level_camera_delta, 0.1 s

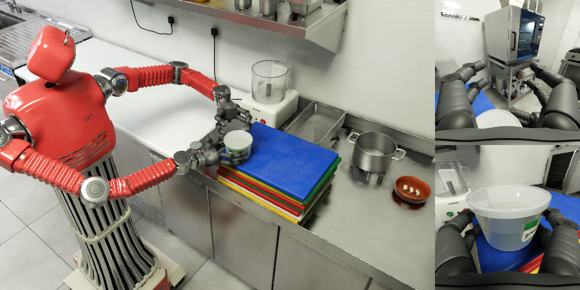R 37 931 1097, 90 9 42, 42 0 -91, 106, tips 18 -61 147, 18 62 147, -18 59 147, -18 -57 147. L 34 783 1047, 21 -4 -98, -98 -1 -21, 75, tips 19 46 146, 18 -45 147, -18 -45 147, -18 45 147. Camera 1117, -3 64 77, 100 4 0

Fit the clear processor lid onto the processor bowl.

R487498493500500500517t500492499i500509499m500509499r500488499 L492506525502496501497t500498500i500503500m500503500r500497500
